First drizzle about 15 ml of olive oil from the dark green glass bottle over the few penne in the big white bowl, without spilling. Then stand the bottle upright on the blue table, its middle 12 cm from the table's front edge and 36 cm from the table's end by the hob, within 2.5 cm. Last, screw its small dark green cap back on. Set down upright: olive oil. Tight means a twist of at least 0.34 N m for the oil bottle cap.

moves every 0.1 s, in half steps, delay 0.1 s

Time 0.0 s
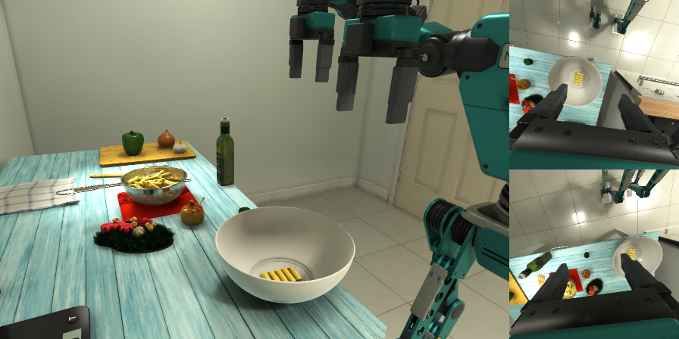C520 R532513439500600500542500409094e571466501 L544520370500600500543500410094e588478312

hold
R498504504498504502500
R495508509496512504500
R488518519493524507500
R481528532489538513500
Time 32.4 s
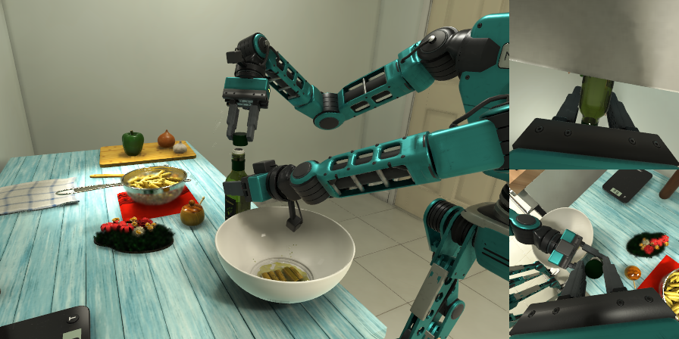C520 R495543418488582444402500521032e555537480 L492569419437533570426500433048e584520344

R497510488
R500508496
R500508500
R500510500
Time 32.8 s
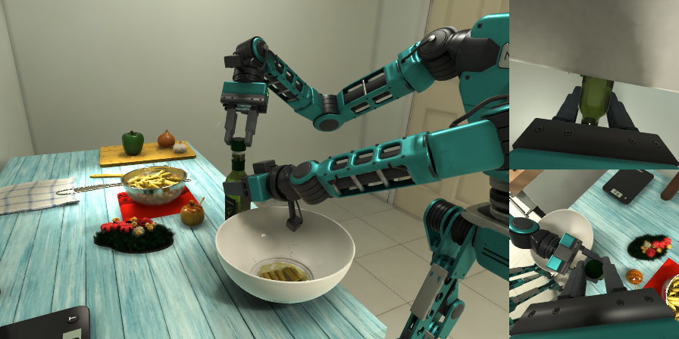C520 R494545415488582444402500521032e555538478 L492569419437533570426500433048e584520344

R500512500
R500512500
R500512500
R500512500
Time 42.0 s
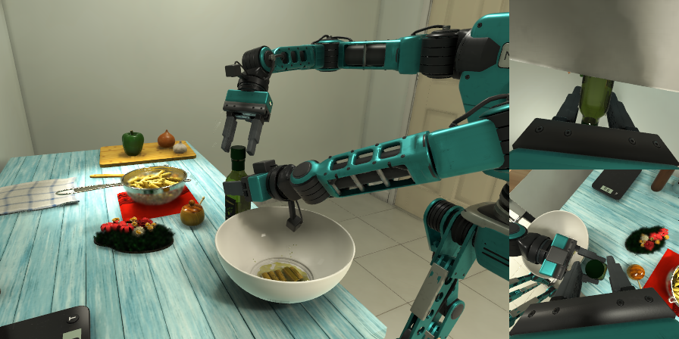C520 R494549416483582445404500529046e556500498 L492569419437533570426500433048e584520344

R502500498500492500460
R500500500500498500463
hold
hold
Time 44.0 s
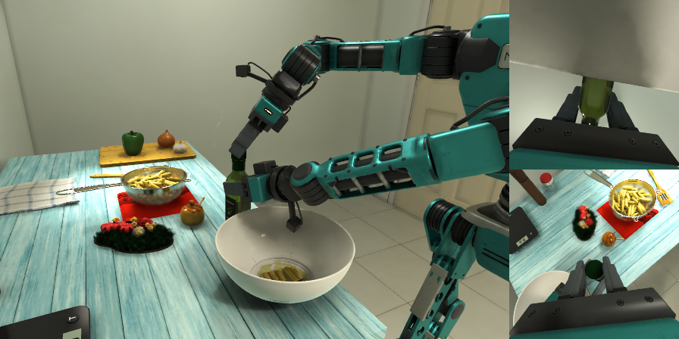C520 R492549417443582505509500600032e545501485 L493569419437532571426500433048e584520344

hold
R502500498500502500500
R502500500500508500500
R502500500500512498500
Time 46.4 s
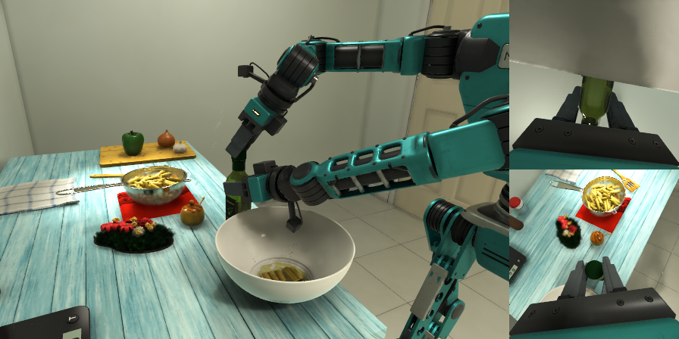C520 R493549418448582526545500589032e539501475 L493569418437532571425500434048e583520344

R502500500500508500500
R502500500500508498500
R502500500500508498500
hold
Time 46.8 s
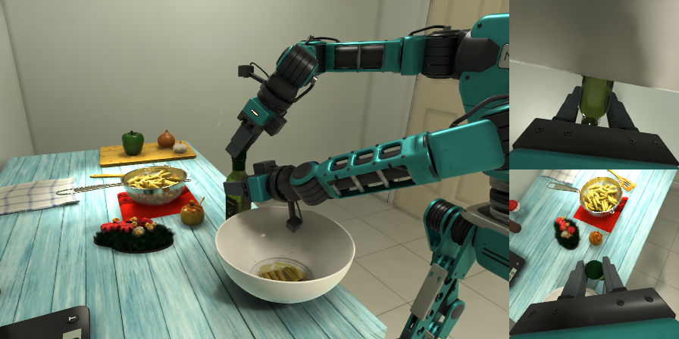C520 R493549418449582528548500588032e539501474 L493569418437532571425500434048e583520344

R502500500500508500500
hold
R502500500500508498500
R502500500500510498500
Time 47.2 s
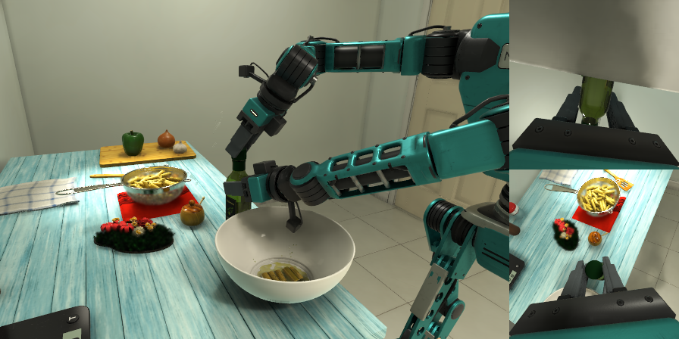C520 R493549418450581529550500586032e539501473 L493569418438532571425500434048e583520344

R502500500500514500500
R502500500500516500500
R502500500498516498500
R502500500498518498500
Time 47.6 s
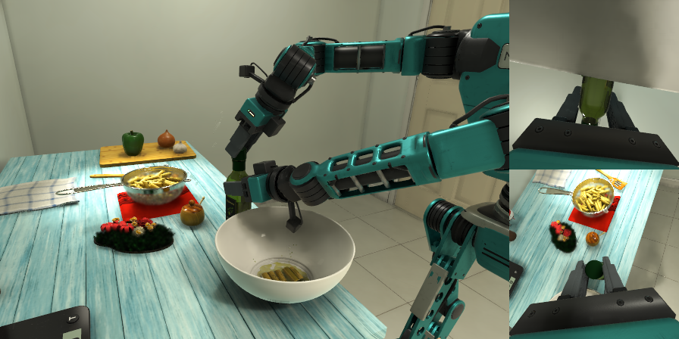C520 R493549418452582533557500582032e538502472 L493569418438532571425500434048e583520344

R502500500500518500500
R502500500500518500500
R502500500500518500500
R502500500500518500500
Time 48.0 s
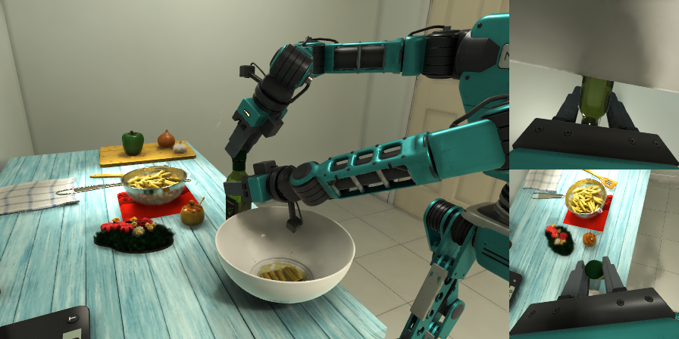C520 R493549418456582538565500576032e537502469 L493569418438532571425500434048e583520344

R502500500498518500500
R500500500498518500500
R500500500500496500500 L500500500500500500500
hold
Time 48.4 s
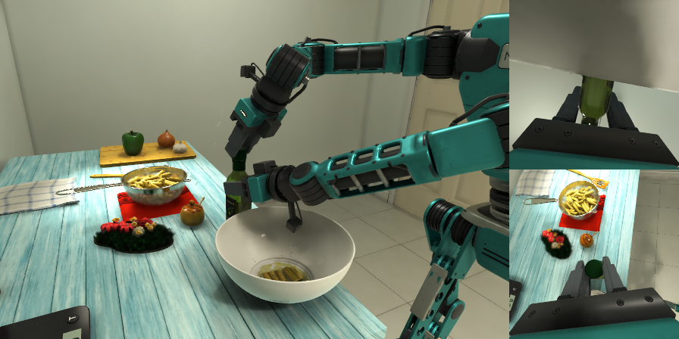C520 R493549418459582541571500571032e536503466 L493569418438532572424500435048e583519344

hold
hold
hold
R500500500500504498500
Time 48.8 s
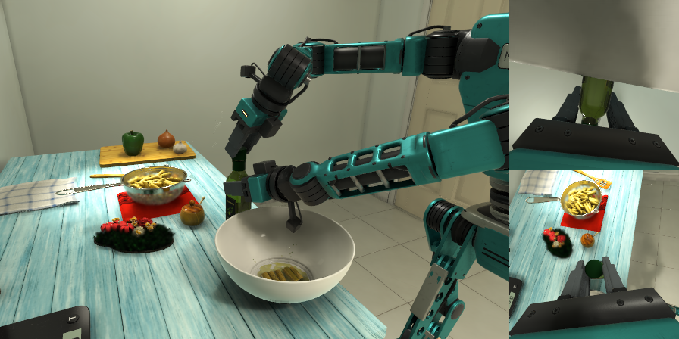C520 R493549418458581540569500572032e536503467 L493569419438532571425500434048e583520344

R500502500500508498500
R500502500500508498500
hold
hold
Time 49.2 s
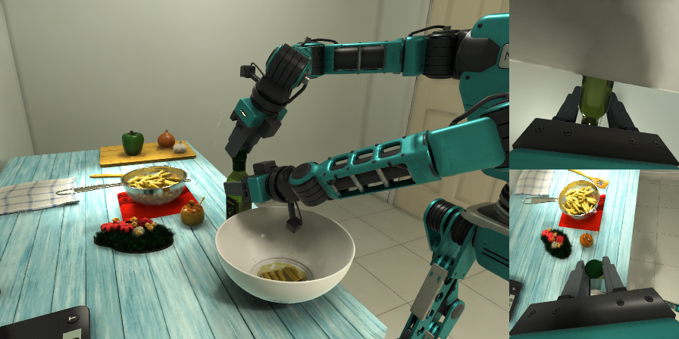C520 R493549418460582541571500570032e536503466 L493569418439532572424501435048e583519344

R500502502500508500500
R500502502500514500500e497494492
hold
hold
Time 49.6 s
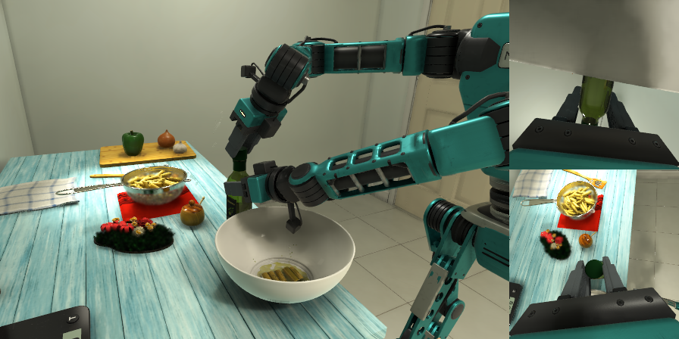C520 R494549418461582543573500568032e536502466 L493569418440532573423501436048e583519344

hold
R500500500500500500500
hold
hold
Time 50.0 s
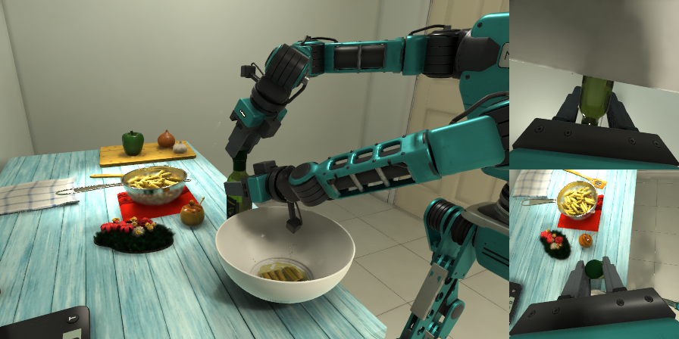C520 R494549418460582542572500569032e536502466 L493569418439532572424501436048e583519344

hold
R498500500500502498520
R498502500 L498500500500496500526
R498502500 L498500500
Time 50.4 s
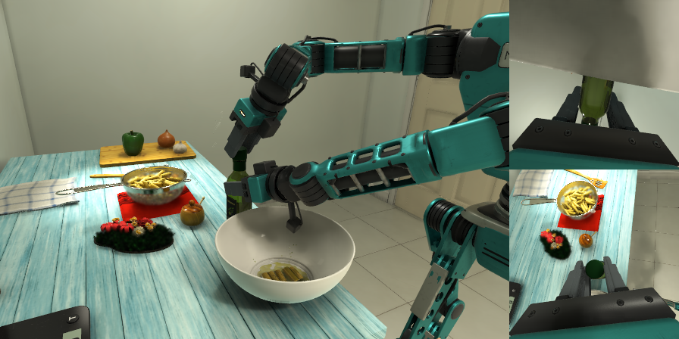C520 R493549418461582542572499569040e536502466 L493569418439532572424500435048e583519344

hold
hold
hold
hold
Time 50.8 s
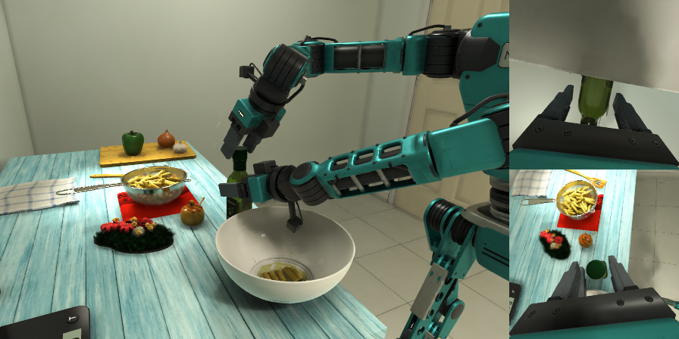C520 R493549418461582542573499568052e535502465 L493569418438532571425501434074e583519344

R500498502
R502490502
R506476501e500480504
R512454503 L505498493
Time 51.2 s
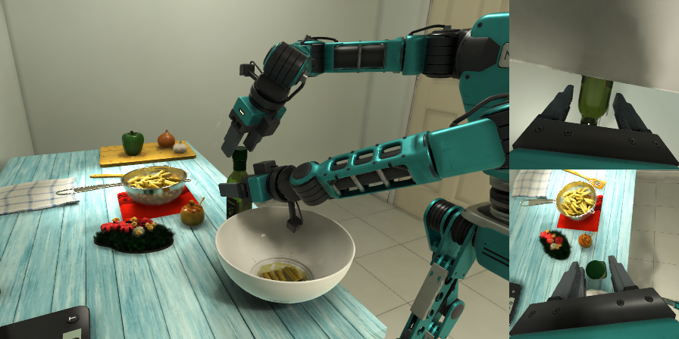C520 R494548418462582542573499568052e536501466 L493569418438532571425501434074e583519344

R522436504 L513496487
R533428507 L521490474
R541428510e514402515 L529482465
R537444510e518394514 L536476456
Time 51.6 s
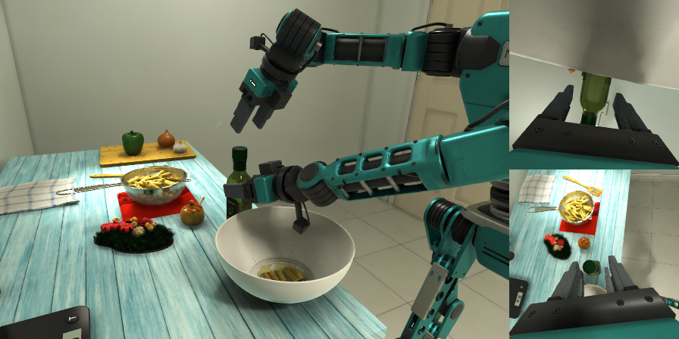C520 R499534419461582542573499569052e536495468 L496567414438532571425501434074e584519336

R529458509e515434511 L541468452
R515480505e506476503 L545460449
L545456451
L543454451
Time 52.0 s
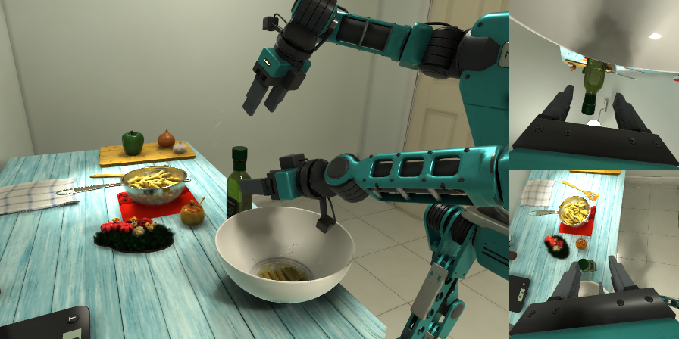C520 R504527421461582542573499568052e539480470 L506560403437532571425501434074e588520316

L540456456500502500500
L529468469
L518480482
L509492493
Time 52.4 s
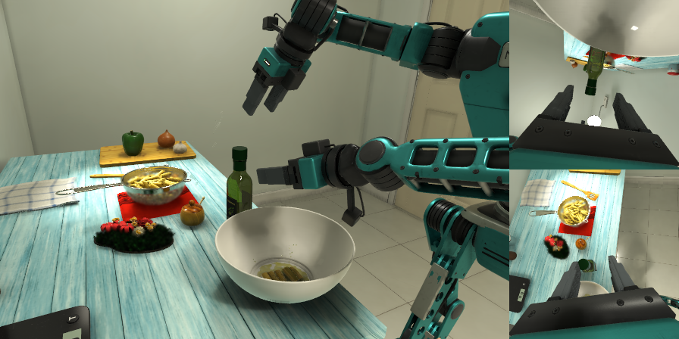C520 R504527421461582542573499568052e539480470 L513551395438532571425500434074e593515302

hold
hold
hold
hold
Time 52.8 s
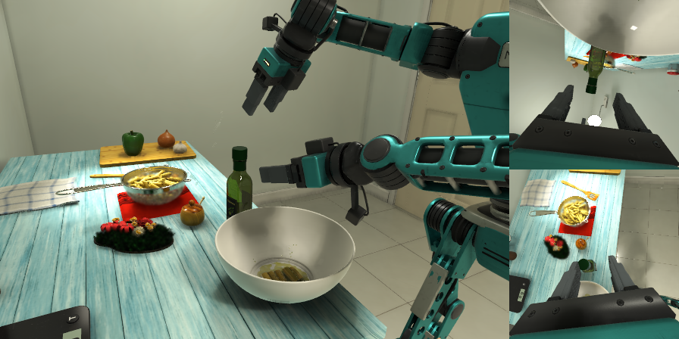C520 R504527421461582542573499568052e539480470 L514551394438532571425500434074e594514300

hold
hold
hold
hold
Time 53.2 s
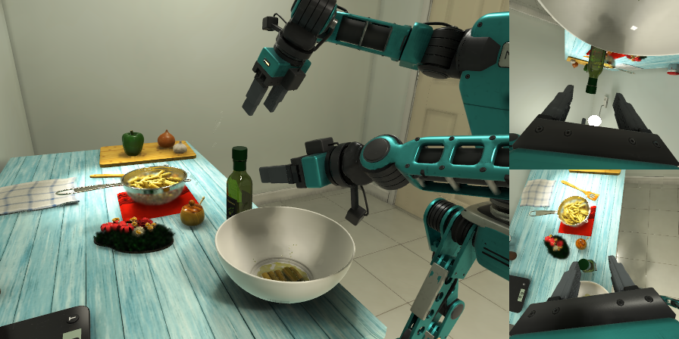C520 R504527421461582542573499568052e539480470 L514551394438532572425500434074e594514300

hold
hold
hold
hold
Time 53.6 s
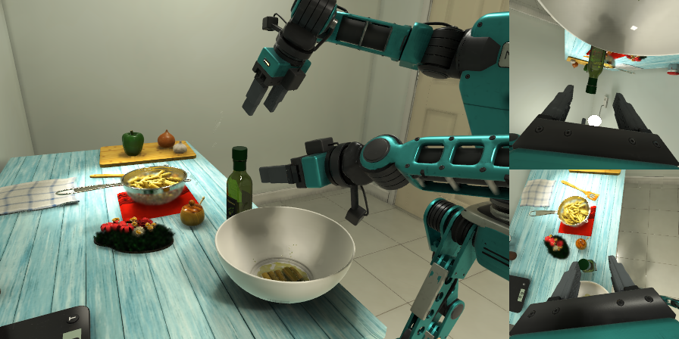C520 R504527421461582542573499568052e539480470 L514551394438532572425500434074e594514300

hold
hold
hold
hold
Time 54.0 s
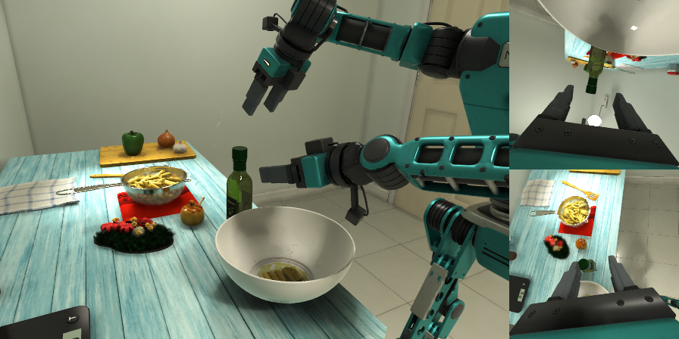C520 R504527421461582542573499568052e539480470 L514551394438532572424500434074e594514300

done
